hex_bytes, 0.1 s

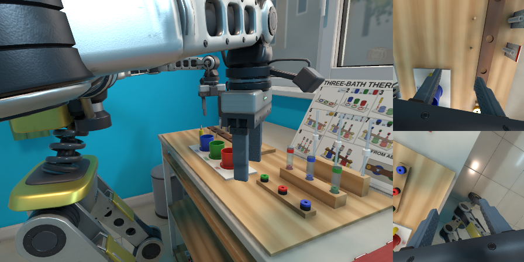R 78 152 342, 0 100 0, -48 0 -88, 68. L 59 186 977, -1 100 0, 98 1 18, 56. Base. Camera 325, -1 26 96, 100 5 0

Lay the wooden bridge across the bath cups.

8008008008008008006158A88A78B880180D79C7D8800800800
